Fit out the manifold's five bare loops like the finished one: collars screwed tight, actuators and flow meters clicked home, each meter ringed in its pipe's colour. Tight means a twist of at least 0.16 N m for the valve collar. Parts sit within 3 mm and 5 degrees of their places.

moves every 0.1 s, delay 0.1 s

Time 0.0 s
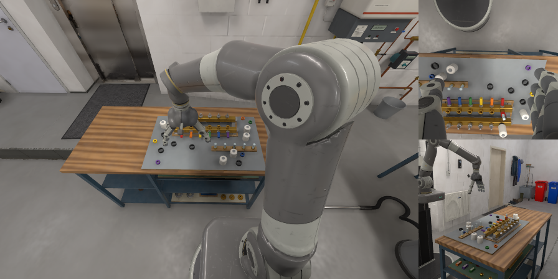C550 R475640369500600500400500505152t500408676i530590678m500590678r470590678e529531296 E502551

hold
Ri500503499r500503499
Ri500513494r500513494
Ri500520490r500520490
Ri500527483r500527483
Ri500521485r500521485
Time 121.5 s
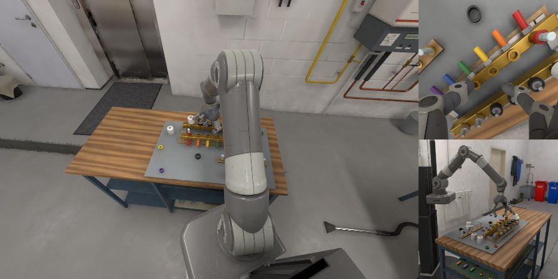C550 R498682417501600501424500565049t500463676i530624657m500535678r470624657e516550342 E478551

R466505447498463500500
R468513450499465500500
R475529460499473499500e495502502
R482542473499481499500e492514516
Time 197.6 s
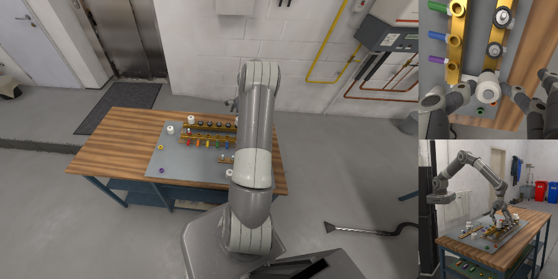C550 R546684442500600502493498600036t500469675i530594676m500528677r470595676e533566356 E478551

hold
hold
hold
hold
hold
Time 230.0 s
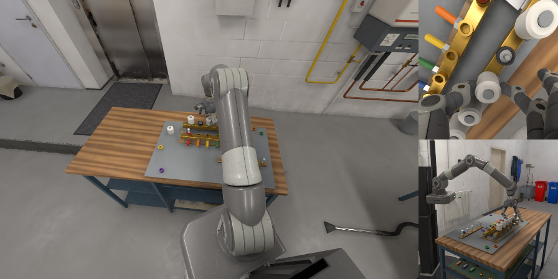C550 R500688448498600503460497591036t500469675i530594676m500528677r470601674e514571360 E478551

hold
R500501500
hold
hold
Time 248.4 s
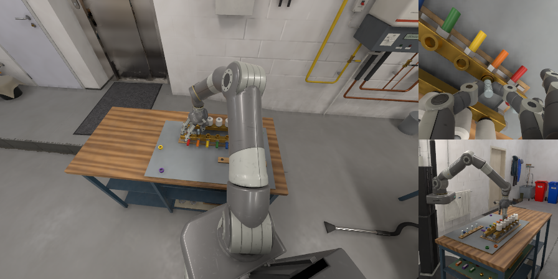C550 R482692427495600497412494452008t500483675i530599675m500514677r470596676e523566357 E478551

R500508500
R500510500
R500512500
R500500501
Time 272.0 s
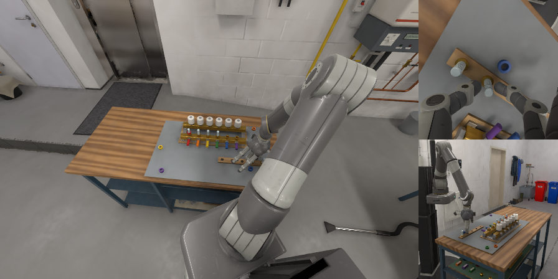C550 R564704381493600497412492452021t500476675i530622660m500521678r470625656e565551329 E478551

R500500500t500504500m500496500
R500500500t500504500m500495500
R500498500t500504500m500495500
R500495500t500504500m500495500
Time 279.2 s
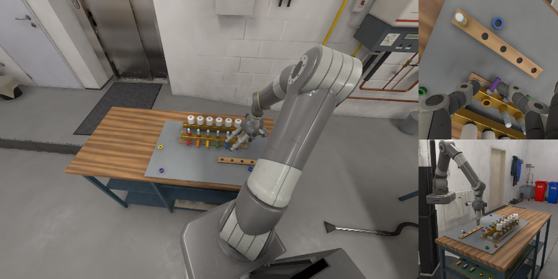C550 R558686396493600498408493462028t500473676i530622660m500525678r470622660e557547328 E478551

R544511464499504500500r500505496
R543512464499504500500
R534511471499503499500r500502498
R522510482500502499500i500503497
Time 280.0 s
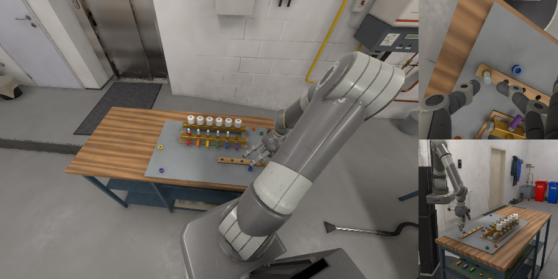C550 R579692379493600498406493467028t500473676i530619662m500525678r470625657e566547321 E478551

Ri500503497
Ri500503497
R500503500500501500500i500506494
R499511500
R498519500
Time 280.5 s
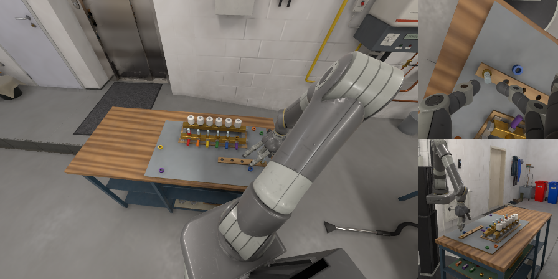C550 R579694379493600498405493468028t500473676i530618663m500525678r470625657e567548322 E478551

R499521500
R500519500t500501500
R500513500t500505498i500505496m500493498r500498502
R500508499t500505500i500506495m500496500r500499500
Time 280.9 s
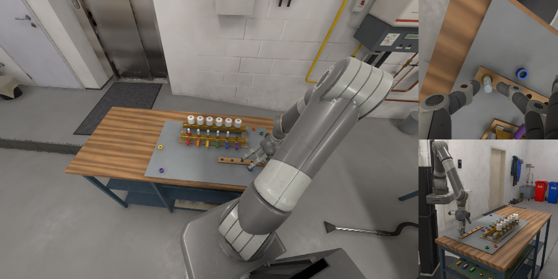C550 R579702379493600497405493468028t500474676i530619662m500525678r470625657e570552326 E478551

Rm500497501r500500499
Rt500503501m500498501r500501499
Rt500504500m500496500
Rt500505500m500495500
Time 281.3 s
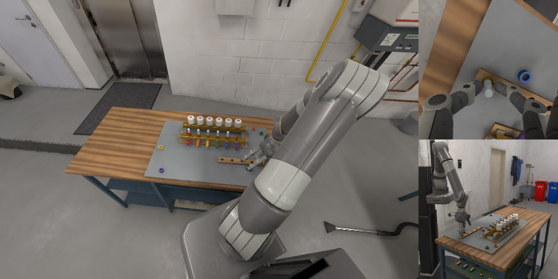C550 R579703379493600498405493468018t500479676i530624657m500520678r470625657e570553327 E478551

R500498500t500505500m500495500
R500494500t500501500m500495500
R499489500t500507497i500499501m500488495r500498502
R500485500t500516492i500496504m500475487r500493506
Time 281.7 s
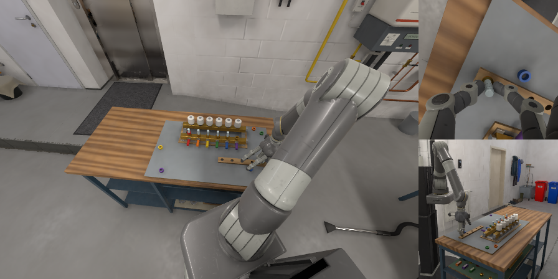C550 R579702379493600498405493468012t500481676i530625657m500516679r470624657e569551325 E478551

R500483500t500525487i500492507m500464479r500493506
R500484500i500491507r500492506
R500491500t500525488i500492506m500464480r500492506
R500498500i500492506r500492506
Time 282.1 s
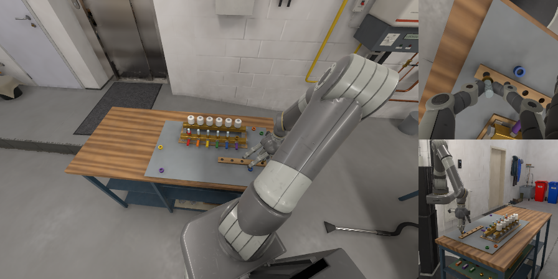C550 R579695379493600498405493468008t500483675i530616665m500515677r470616664e567548322 E478551

Ri500492505r500492505
Ri500492505r500492505
R498498502r500492505
R491495510500499500500i500494503r500492505
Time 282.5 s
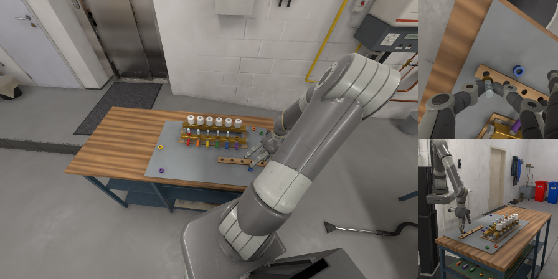C550 R579695379493600498405493468008t500483675i530606671m500515677r470606671e567548322 E478551

R482491521500498500500
R471489534499496501500i500494503
R463489544499494501500i500494503
R459490549500494501500
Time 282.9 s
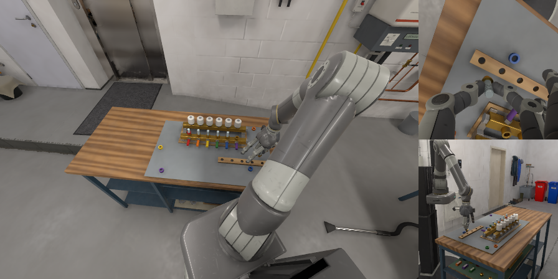C550 R569691391493600497407492464008t500483675i530600674m500515677r470599675e562549329 E478551

R458490549500494500500
R459491547500494500500i500497501
R462494544500494501500
R472500533500496501500
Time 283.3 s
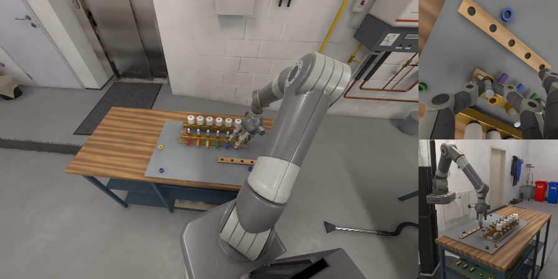C550 R551687412492600495411491456008t500483675i530595676m500515677r470599675e556556341 E478551

R482503520501498500500
R492502508501499500500
hold
hold
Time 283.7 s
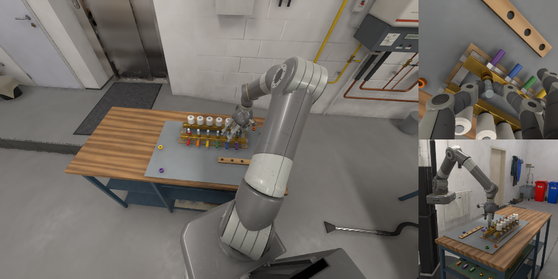C550 R544688420492600495412491453008t500483675i530594677m500515677r470599675e554559345 E478551

hold
R499501500501500501500
R499502500
R500503500
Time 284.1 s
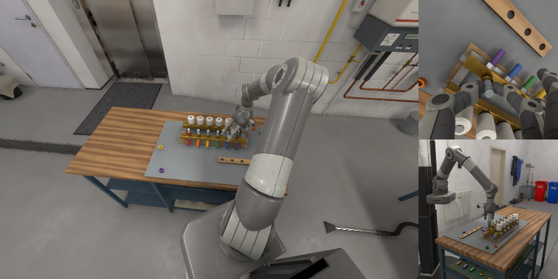C550 R544688420491600496412490453008t500483675i530594676m500515677r470599675e554559344 E478551

R500504500
R499505500
R500505500
R500506500
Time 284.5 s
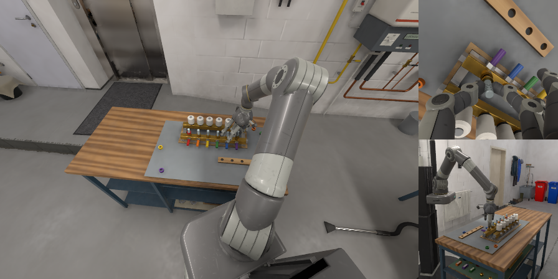C550 R544689420491600496412490453008t500484675i530594676m500515677r470599675e554560345 E478551

R499506501
R499504500
R500504500
R500505500
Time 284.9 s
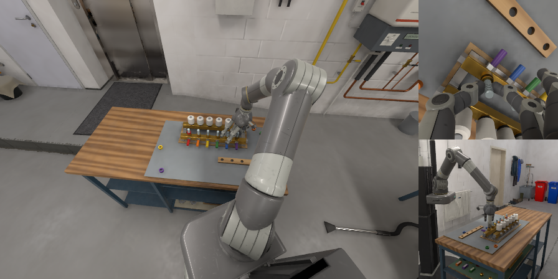C550 R544692420491600496412490453008t500484675i530594676m500515677r470599675e555561346 E478551

R500505501
R499507500
R499509500
R499510500
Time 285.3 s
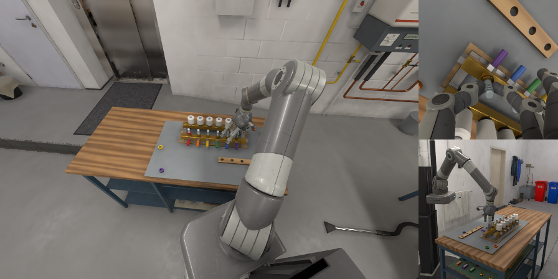C550 R544693420491600496412491453008t500484675i530594676m500515677r470599675e555561347 E478551

R500500501
R499500501
hold
hold
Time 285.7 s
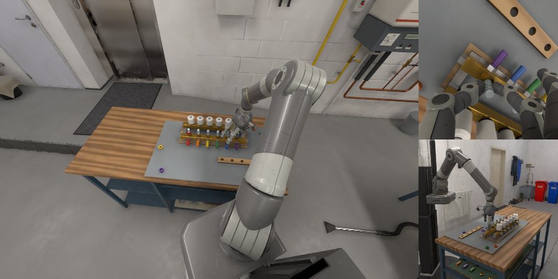C550 R544692420491600496412490453008t500484675i530594676m500515677r470599675e555561346 E478551

hold
hold
R499499501
R499497501
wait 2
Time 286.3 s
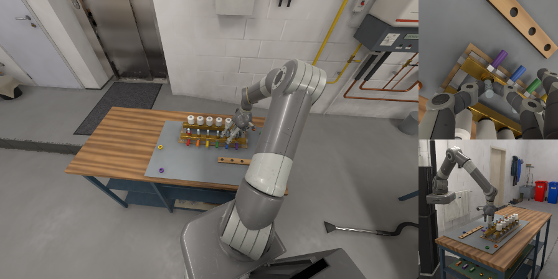C550 R544692419491600496412490453008t500483675i530594676m500515677r470599675e555561346 E478551

R499499501t500522490m500466482
R499501501t500516493m500475488
Rt500506498m500491497
Rt500499500m500501500
Rt500498500m500502500
Rt500497500m500502500
R499501500t500496500m500503500
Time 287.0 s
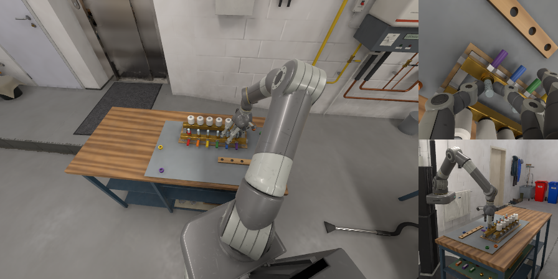C550 R544693420491600496412490453013t500481675i530594676m500517678r470599675e555561346 E478551

Rt500492500i500515492m500507500r500512492
Ri500520489r500519488
Rt500498500i500520488m500502500r500519487
R503500492500502499500t500494500i500515489m500507500r500513490
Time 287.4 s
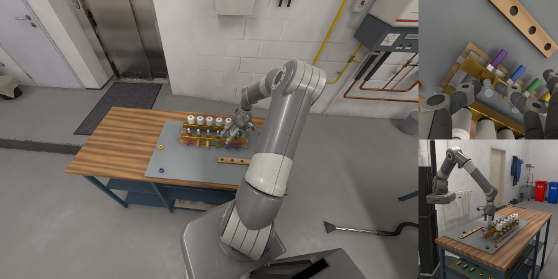C550 R544693420491600496412490453026t500474675i530610668m500523678r470614666e555561346 E478551

R506500482501505498500i500511491
R511502466502509498500r500505496
R516506450501512497500t500497500i500504497r500505496
R518509442501514496500i500502498r500505496
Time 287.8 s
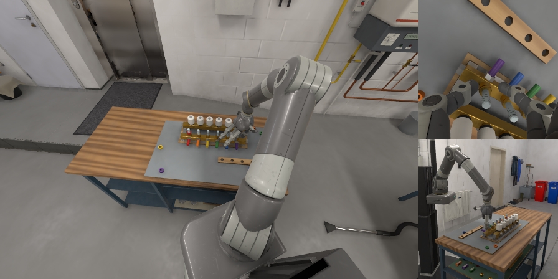C550 R548694408494600498408494462036t500470675i530623658m500529678r470621660e554553339 E478551

R518511440501515496500
R518511441501514496500
R518512442500514496500
R514512453500512497500i500501500
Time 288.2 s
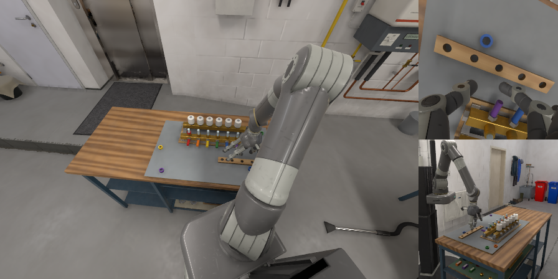C550 R556699382500600501401500483038t500468675i530624657m500530678r470624657e552545329 E478551

R509511468499508498500
R505507483499504499500
R502503494
hold
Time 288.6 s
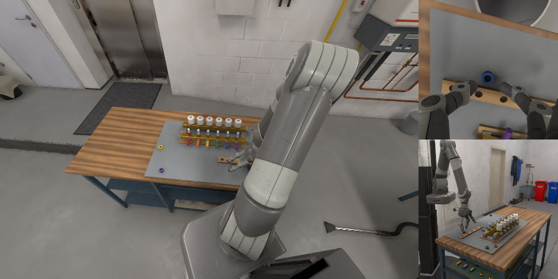C550 R559703370502600501400502494038t500468675i530625657m500530678r470625657e551544328 E478551

hold
hold
R501510500
R501520500499499499500t500502500m500497500
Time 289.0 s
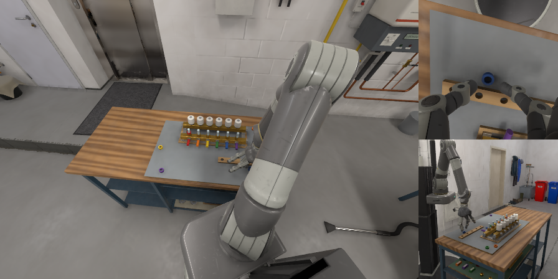C550 R559703370502600501400502494038t500468675i530625657m500530678r470625657e551545330 E478551

R501519501i500499501m500496499r500498501
R500512501i500499500m500498500r500500499
R500505499t500509500m500496500r500501499
Rt500504500i500501499m500493501
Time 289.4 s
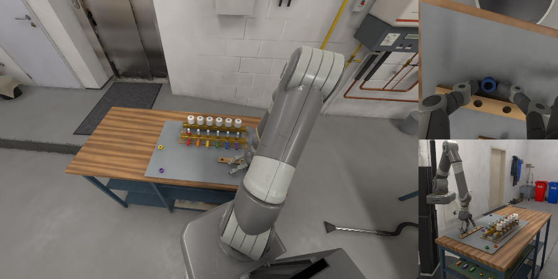C550 R560710370503600500400503493033t500470675i530622659m500526677r470623657e552549335 E478551

Rt500504500m500498501
Rt500504500m500497501
R502503499m500497501
hold
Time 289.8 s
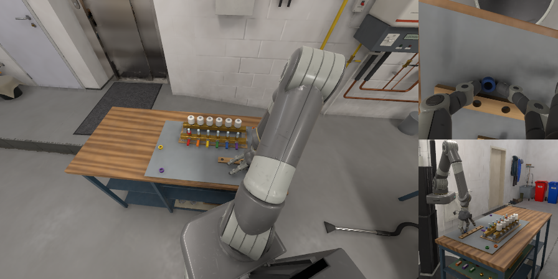C550 R559710371503600500400502493025t500476675i530622659m500525677r470625656e552549334 E478551

Rm500496501
hold
R502502499t500499500m500499500
R502499499t500502500i500501499m500495499r500498502
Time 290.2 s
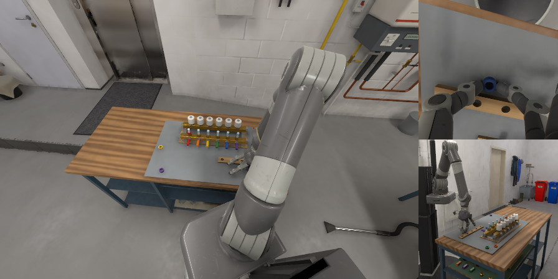C550 R559709371502600500400502493023t500478676i530623659m500524678r470625656e552549334 E478551

R501494499t500505498i500497503m500491497r500493506
R499488499i500492506r500493506
R499485500t500506498i500491507r500492506
R500486500i500492506m500493498r500492506
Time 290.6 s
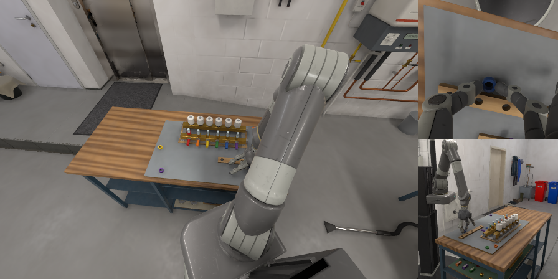C550 R560706370503600500400503493020t500478675i530617664m500522677r470619662e551546331 E478551

R500491500i500492505r500492506
R500497500i500492505r500492505
Ri500492505r500492505
Ri500492505r500492505
